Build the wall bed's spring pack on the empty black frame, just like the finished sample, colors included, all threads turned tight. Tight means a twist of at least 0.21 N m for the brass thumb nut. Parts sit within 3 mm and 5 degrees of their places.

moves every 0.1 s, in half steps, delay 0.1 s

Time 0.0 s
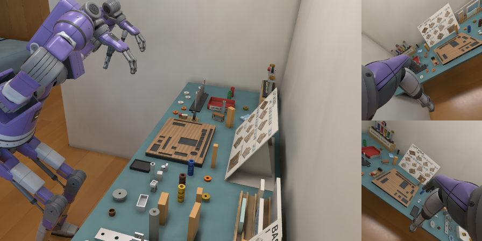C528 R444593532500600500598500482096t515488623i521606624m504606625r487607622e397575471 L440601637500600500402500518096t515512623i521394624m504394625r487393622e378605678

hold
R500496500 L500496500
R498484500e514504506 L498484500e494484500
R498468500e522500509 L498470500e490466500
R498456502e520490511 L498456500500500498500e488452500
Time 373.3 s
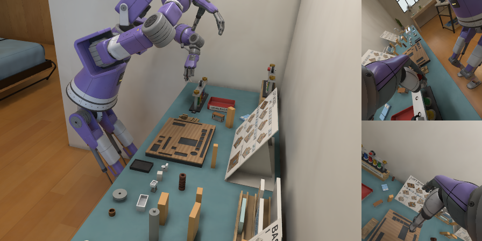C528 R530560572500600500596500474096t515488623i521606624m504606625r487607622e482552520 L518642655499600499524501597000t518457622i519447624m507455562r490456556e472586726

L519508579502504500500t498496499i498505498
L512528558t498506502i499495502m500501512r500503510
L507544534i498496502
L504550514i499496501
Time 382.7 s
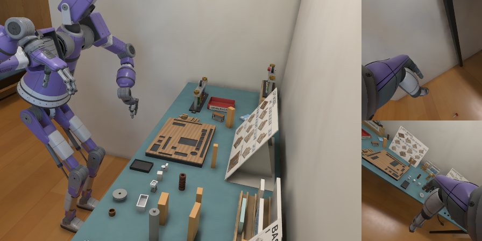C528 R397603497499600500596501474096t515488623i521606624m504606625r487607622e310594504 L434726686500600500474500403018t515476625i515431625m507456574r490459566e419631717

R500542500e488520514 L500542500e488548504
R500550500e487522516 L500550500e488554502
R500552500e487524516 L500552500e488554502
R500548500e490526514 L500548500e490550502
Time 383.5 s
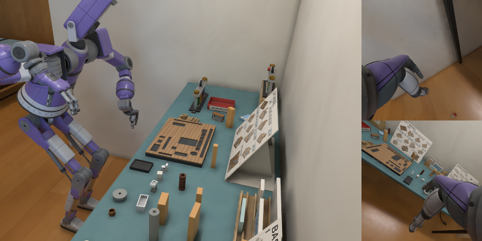C528 R397623497500600500596500474096t515488623i521606624m504606625r487607622e306605509 L434745686500600500474500403018t515476625i515431625m507456574r490459566e415652718

R500544500e496528510 L500542500e494546502
R500544500e496530510 L500544500e494546500
R500542500e496530510 L500544500e494544500
R500538500e498528508 L502538500e496540500
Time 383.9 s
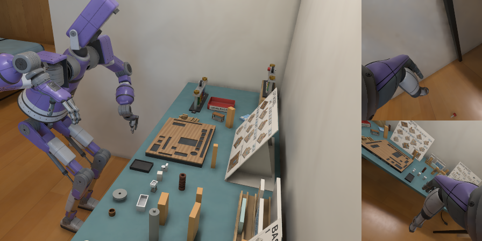C528 R397633497500600500596500474096t515488623i521606624m504606625r487607622e305611512 L434755686500600500474500403018t515476625i515431625m507456574r490459566e413661718

R500540500e498528510 L500538500e496540502
R500544500e498528510 L500542500e494544500
R500540500e500530510 L500540500e496542500
R500538500e500530508 L500540500e496542502
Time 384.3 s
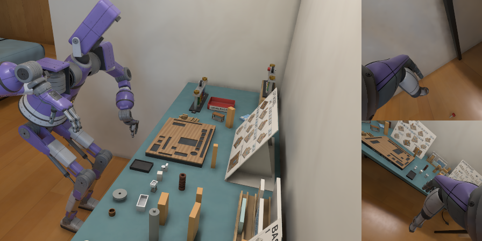C528 R397641497500600500596500474096t515488623i521606624m504606625r487607622e305617514 L434764686500600500474500403018t515476625i515431625m507456574r490459566e412670718

R500538500e500530510 L500540500e498542502
R500546500e500534510 L500546500e496546500
R500546500e500534510 L500544500e496546500
R500544500e502534510 L500542500e496544500
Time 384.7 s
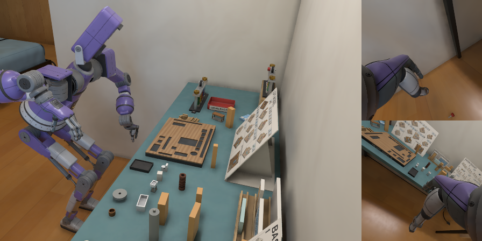C528 R397650497500600500596501473096t515488623i521606624m504606625r487607622e304624516 L434772686500600500474500403018t515476625i515431625m507456574r490459566e412679718

R500538500e504532508 L500538500e498540502
R500536500e504532508 L500538500e498540502
R500538500e504534510 L500540500500500502500e498542502
R500542500e504536510 L500540500e500544502
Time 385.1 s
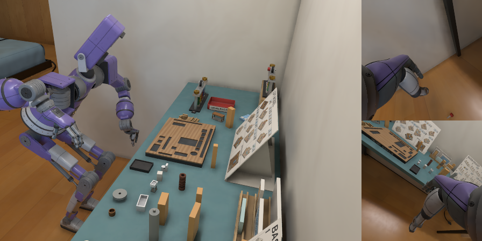C528 R397658497500600500596500474096t515488623i521606624m504606625r487607622e305631518 L434780686499600500474500403018t515476625i515431625m507456574r490459566e411688718

R500546500e504538512 L500544500e498546502
R502542500e504538510 L502542500e498544502
R500540500e506538510 L500540500e500544502
R500540498e506540510 L502540500e500542502
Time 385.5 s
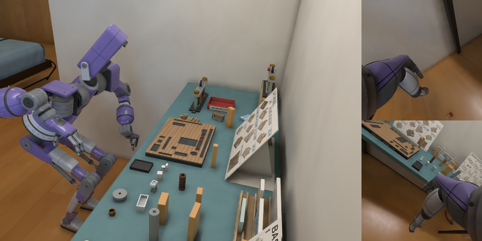C528 R397666497500600500596500474096t515488623i521606624m504606625r487607622e305640521 L435789686499600500474500403018t515476625i515431625m507456574r490459566e411697719

R500544500e506542510 L500544500e498546502
R500538500e506540510 L500540500e498542502
R500538500e506540510 L500540500e498542502
R500538500e506540510 L500538500e498542502
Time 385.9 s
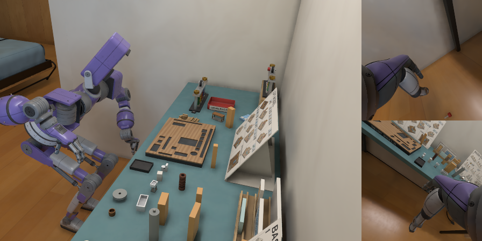C528 R397675497500600500596500474096t515488623i521606624m504606625r487607622e306649523 L435797686499600500474500403018t515476625i515431625m507456574r490459566e411706719

R500542500e506542512 L500542498e498544502
R498544500e506544512 L502542500500500498500e498544500
R498538500e506542512 L500538500e498540502
R498540500e506542512 L500540500e496542500
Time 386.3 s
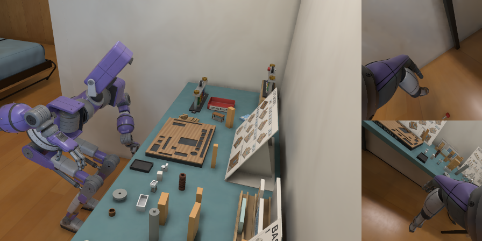C528 R397684497500600500596500473096t515488623i521606624m504606625r487607622e307658526 L435806686500600500474500403018t515476625i515431625m507456574r490459566e410715719

R500540500e506542510 L502540500e494542500
R500538500e504540510 L502538500e492542500
R500536500e504540512 L500538500e490540500
R498534500e504538510 L500534500e490538500
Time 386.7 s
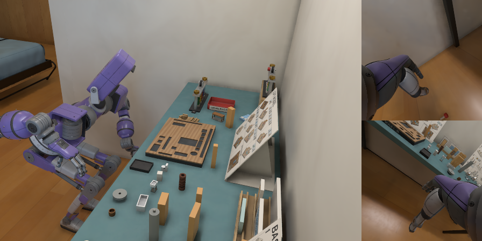C528 R397693497500600500596500474096t515488623i521606624m504606625r487607622e308666528 L435815686500600500474500403018t515476625i515431625m507456574r490459566e409724719

R498528500e504534510 L500528498e490532500
R498522500e502522508 L500522498e486526498
R500516500e500512506 L500516500500500498500e480518497
R500510500 L500510502e480512497
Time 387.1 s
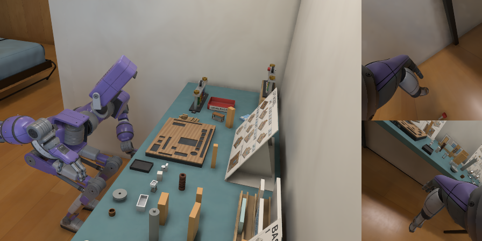C528 R396696497500600500596500474096t515488623i521606624m504606625r487607622e309671530 L435819686500600500474500403018t515476625i515431625m507456574r490459566e406730719

Le486506498
hold
hold
hold
L496510498
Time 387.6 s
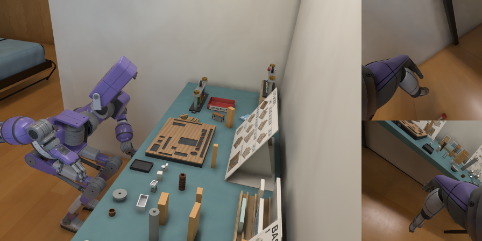C528 R396697497500600500596500474096t515488623i521606624m504606625r487607622e309672530 L435819686500600500474500403018t515476625i515431625m507456574r490459566e404731719

L490520496498500498500
L484536493496498498500
L478552491494498496500
L470568487494496494500
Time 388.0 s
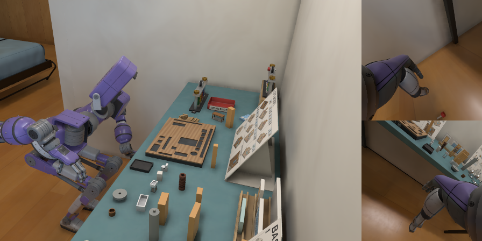C528 R396697497500600500596500474096t515488623i521606624m504606625r487607622e309672530 L433825685501600498475499403018t515476625i515431625m507456574r490459566e401734716

L464578485492496494500
L463580483492496494500e453540459
L463580483492496494500e438540450
L463582483492496492500e432538442
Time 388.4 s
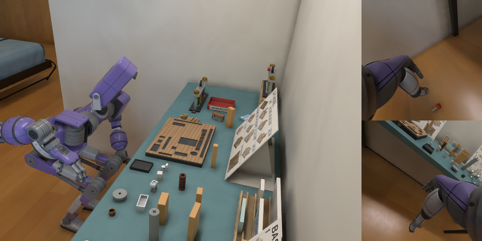C528 R396697497500600500596500474096t515488623i521606624m504606625r487607622e309672530 L425843681506600492478494403018t515476625i515431625m507456574r490459566e391743707

L464582485492498492500e434536434
L464582485492496494500e438536426
L464578485492496494500e445534420
L466572485492496494500e458530421
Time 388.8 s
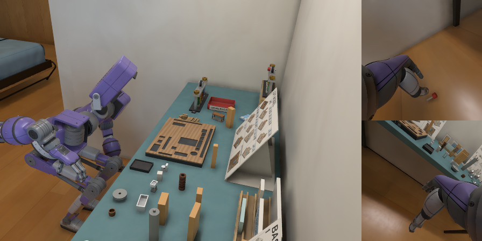C528 R396697497500600500596500474096t515488623i521606624m504606625r487607622e309672530 L419859678510599487480489403018t515476625i515431625m507456574r490459566e379750692

L472560489494498494500e472526431
L480542491496498496500e486520448
L488524494e495512470
L496512498e499506484
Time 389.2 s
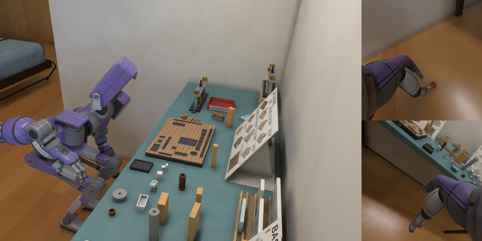C528 R396697497500600500596500474096t515488623i521606624m504606625r487607622e309672530 L413870675514598483481486403018t515476625i515431625m507456574r490459566e375754681

hold
L500500500
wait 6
L502500502
hold
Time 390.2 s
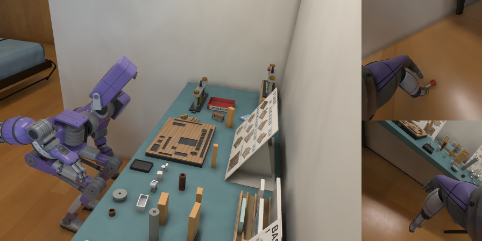C528 R396697497500600500596500474096t515488623i521606624m504606625r487607622e309672530 L413871675514598483481486403018t515476625i515431625m507456574r490459566e375755680

hold
hold
L506504500500500498500
L514510498
L522518497
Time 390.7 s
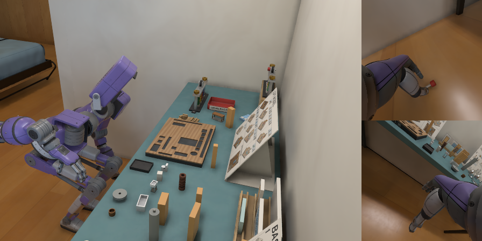C528 R396697497500600500596500474096t515488623i521606624m504606625r487607622e309672530 L414871675515598483481486403018t515476625i515431625m507456574r490459566e376756679

L526524497500500498500
L524528495
L516528495
L508528500
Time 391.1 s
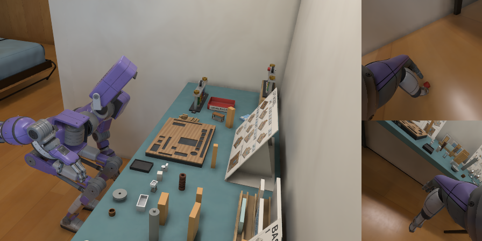C528 R396697497500600500596500474096t515488623i521606624m504606625r487607622e309672530 L419876675516597483481486403018t515476625i515431625m507456574r490459566e382759674

L502526500
L500520500
L500512500
hold
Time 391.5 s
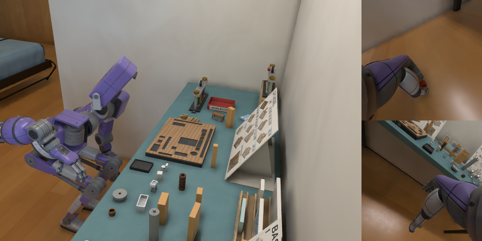C528 R396697497500600500596500474096t515488623i521606624m504606625r487607622e309672530 L419881675516597483480486403018t515476625i515431625m507456574r490459566e387762670

hold
Li500498501
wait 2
L498502498t500493500i499504500
L498500498t500488500i500510500
Lt500497499i500503499
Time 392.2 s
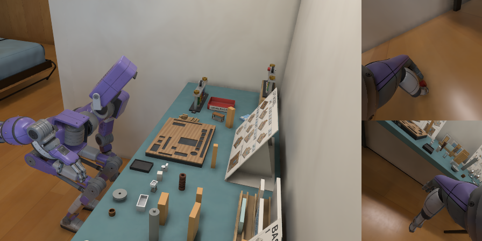C528 R396697497500600500596500474096t515488623i521606624m504606625r487607622e309672530 L419881675516597484480487403011t515471625i515434626m507456574r490459566e387762670

L498500498t500493498i501509498m500500498r500500499
Lt501488496i502513496m500500497r500500497
Lt502485496i502514496
Lm500500497r500500497
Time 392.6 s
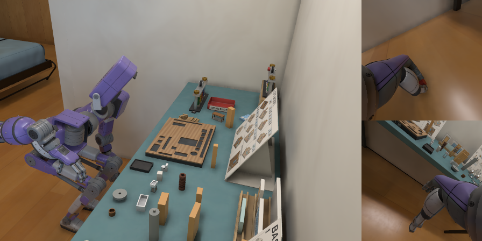C528 R396697497500600500596500474096t515488623i521606624m504606625r487607622e309672530 L419881675515597483481486403006t515468624i516439625m507456572r490459563e387762670

Lm500500497r500500497
Lm500500497
Lm500500497r500500497
hold
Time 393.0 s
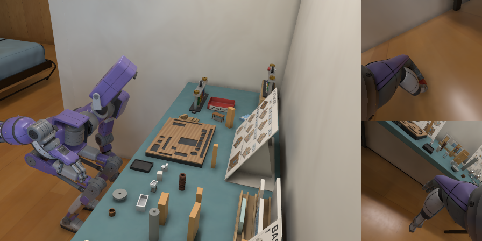C528 R396697497500600500596500474096t515488623i521606624m504606625r487607622e309672530 L419881675515597483481486403006t515468624i516438625m507456568r490459560e387762670

Lm500500497r500499497
hold
Lm500500497r500499498
hold
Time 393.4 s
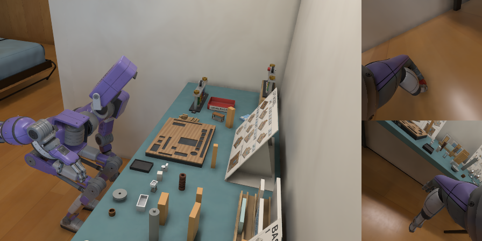C528 R396697497500600500596500474096t515488623i521606624m504606625r487607622e309672530 L419881675515597483481486403006t515468624i516438625m507456565r490458557e387762670

L500496500m500499497r500499498
L500490500
L500482500
L504474502500504498500
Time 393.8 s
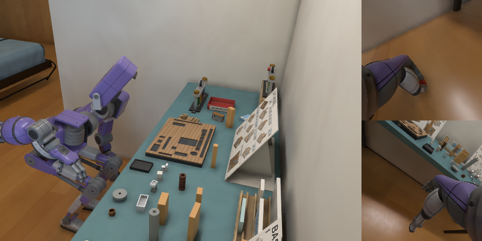C528 R396697497500600500596500474096t515488623i521606624m504606625r487607622e309672530 L419879674515597483480486403007t515468624i516438625m507455563r490457555e384760672

L508464506502510498500
L516454507504520500500
L522448509504530500500e482470561
L528444511506540500500e492468568
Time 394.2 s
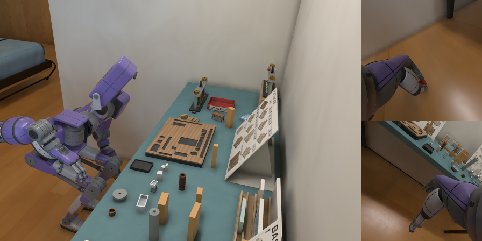C528 R396697497500600500596500474096t515488623i521606624m504606625r487607622e309672530 L422870676513598484467489406007t515468624i516438625m507455562r490457555e379755682

L530444513506544500500
L534440513508548500500
L534442513508548500500
L534442515508548498500
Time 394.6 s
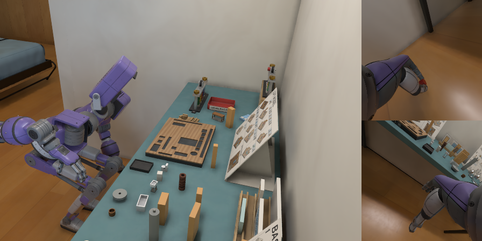C528 R396697497500600500596500474096t515488623i521606624m504606625r487607622e309672530 L429858679508599486438494422007t515468624i516438625m507455562r490457555e379748696

L532442515506548498500e526454569
L532440513506548500500e534450569
L534440513508546500500e540448565
L534442513508546500500
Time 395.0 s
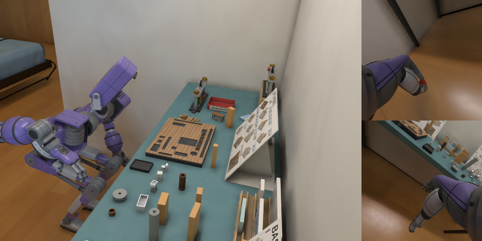C528 R396697497500600500596500474096t515488623i521606624m504606625r487607622e309672530 L435845682504599490415498447007t515468624i516438625m507455562r490457555e385737710

L532442515508548500500
L532440513508548500500
L534440515508548500500
L534442515506546500500
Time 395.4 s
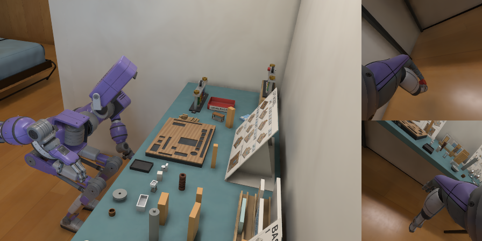C528 R396697497500600500596500474096t515488623i521606624m504606625r487607622e309672530 L442832685501600496402500480007t515468624i516438625m507455562r490457555e396724722

L528450513506540500500
L524456509506534500500e559444524
L518468505504526500500
L512480504502518500500
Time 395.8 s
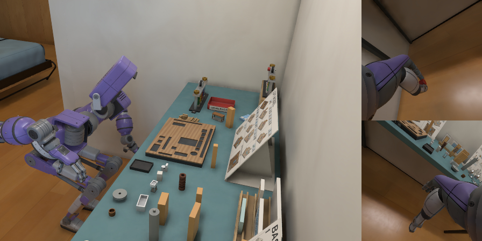C528 R396697497500600500596500474096t515488623i521606624m504606625r487607622e309672530 L447823687501600500400501506007t515468624i516438625m507455562r490457555e407712727

L506492502
hold
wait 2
R500498500 L500498500
R500494500 L500494500e496496500
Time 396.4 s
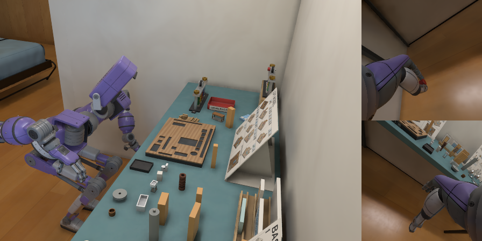C528 R396697497500600500596500474096t515488623i521606624m504606625r487607622e309672530 L448822688501600500400501509007t515468624i516438625m507455562r490457555e409711728

R498488500e498488502 L500488502e486490500
R498482502e496480502 L498480500e480486501
R498474502e496472500 L500472500e480478503
R500468500e496464498 L500468500e480474501
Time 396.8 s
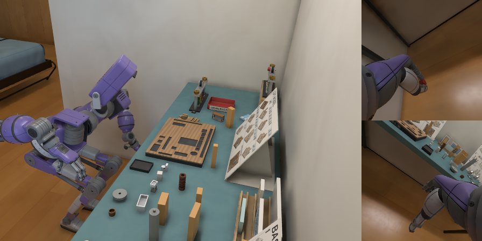C528 R396694497500600500596500473096t515488623i521606624m504606625r487607622e308668530 L448819688500600500400501509007t515468624i516438625m507455562r490457555e406708728

R500460500500500498500e496458496 L500462500e482468503
R500452500e494454494 L500454500e480462503
R498448500e494450492 L502448500e480456503
R500446500e494446492 L502444500e480454503
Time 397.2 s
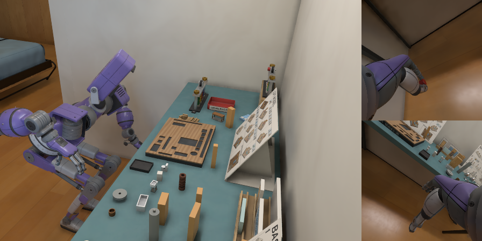C528 R396685497500600500596500474096t515488623i521606624m504606625r487607622e307658529 L448810688501600500400501509007t515468624i516438625m507455562r490457555e402700729

R500450500e494448492 L500448500e480458503
R500456500e494450492 L500456500500500498500e480464501
R500458500e492452494 L500460500e480468499
R498462500e492452494 L500462500e480470499
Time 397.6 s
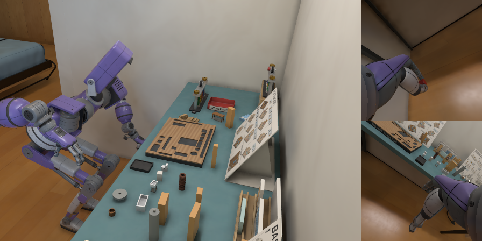C528 R396674497501600500596499474096t515488623i521606624m504606625r487607622e306647527 L448799688501600500400501509007t515468624i516438625m507455562r490457555e397691729

R498460500e492452494 L500460500e482468499
R500458500e494450492 L502456500e484464499
R502456500e494450492 L502454500e484464501
R500460500e494454492 L502460500e484468499
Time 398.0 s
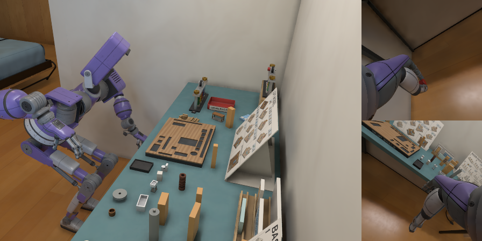C528 R396664497501600500596499474096t515488623i521606624m504606625r487607622e305637526 L449789688501600500400501509007t515468624i516438625m507455562r490457555e394684729

R500460500e494454494 L500460498e486466498
R500462500e494456494 L500462498e488468498
R500462500e494456494 L500462500e488468498
R500462500e494456494 L500462502e488466498
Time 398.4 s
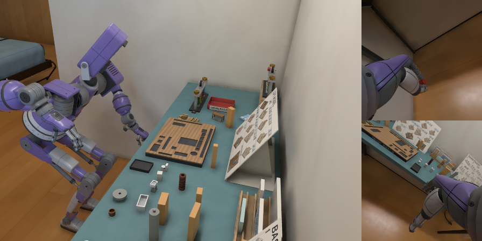C528 R396657497501600500596500473096t515488623i521606624m504606625r487607622e304627524 L449782688501600500400501509007t515468624i516438625m507455562r490457555e391678728

R500460500e494454494 L500460500e488466498
R500460500e496454494 L500460500e488466498
R502460500e496454494 L500460500e490464498
R502460500e496456494 L500460500e490466498
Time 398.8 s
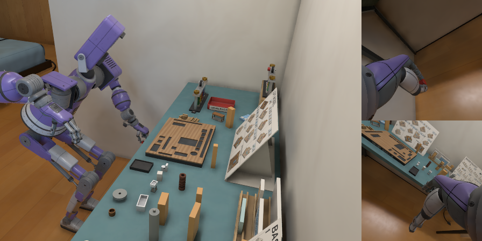C528 R396649497501600500596499473096t515488623i521606624m504606625r487607622e303617523 L449774688501600500400501509007t515468624i516438625m507455562r490457555e389670728

R500460500e496458494 L500460500e490466500
R500464500e496460494 L500462500t503486496e492468498
R500460500e496458494 L500460500e492464500
R500458500e498456494 L500458500e492464500
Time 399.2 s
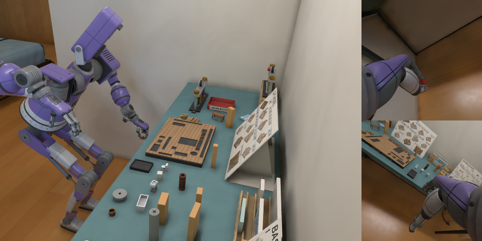C528 R396641497501600500596499473096t515488623i521606624m504606625r487607622e302608521 L449766688501600500400501509007t516468624i516438625m507455562r490457555e387663728

R500458500e498456496 L500458500e492464500
R500462500e498460496 L500462500e492466500
R502460500e498460494 L500462500e492466500
R502462500e498460494 L500462500e492466498
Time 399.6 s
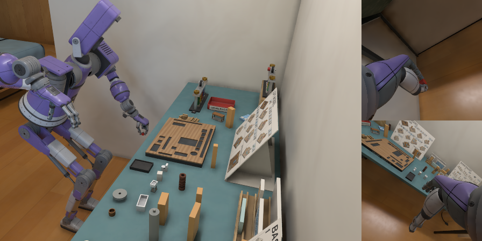C528 R396632497500600500596500473096t515488623i521606624m504606625r487607622e302600520 L449757688501600500400501509007t517468624i516438625m507455562r490457555e385656728

R500458500e498458496 L500458500e492464498
R500458500e498458496 L500456500e492462500
R500456498e500458496 L500456500e494462500
R500458498e498460496 L500458498e494464500
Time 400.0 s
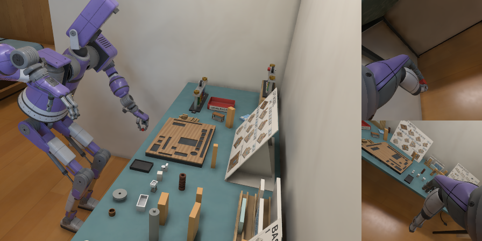C528 R396623497501600500596499474096t515488623i521606624m504606625r487607622e302591519 L449748688501600500400501509007t517468624i516438625m507455562r490457555e383648728

R500458500e498460496 L500458498t500486495e492464500
R500458502e500460496 L500458500e492464500
R500460500e500460496 L500460500e492466500
R500460500e500460496 L502460500e492466498
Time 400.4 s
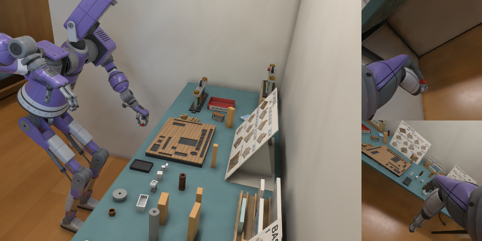C528 R396614497501600500596500474096t515488623i521606624m504606625r487607622e302582518 L449739688501600500400501509006t516468624i515438625m507455562r490457555e382641728

R500458500e498458496 L500458500e492464498
R500456500e498456496 L500456500e490462498
R500454500e498454494 L500454500e488462498
R500458500e498454494 L500458500e488466496
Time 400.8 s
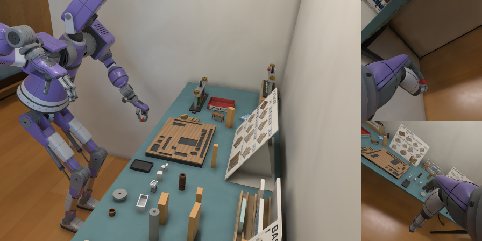C528 R396605497501600500596499473096t515488623i521606624m504606625r487607622e301573517 L449730688501600500400501509006t516468624i515438625m507455562r490457555e380633728

R502464500e498456494 L500464500e488470494
R502472500e498458496 L498472500e488476492
R500480500e498468498 L498480502500500502500e488484492
R500486500e498480498 L498486500e488490494
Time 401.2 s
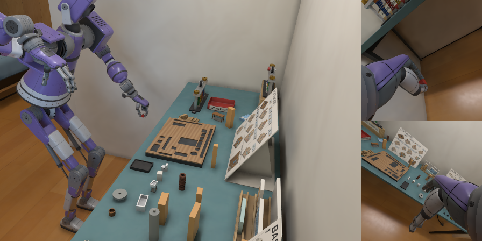C528 R396598497500600500596500474096t515488623i521606624m504606625r487607622e301564516 L449723688501600500400501509006t516468624i515438625m507455562r490457555e377628726

R500492500e500488498 L498492502e490496498
L498496500e494500498
Le496500500
R500498500500500500500 L500498500
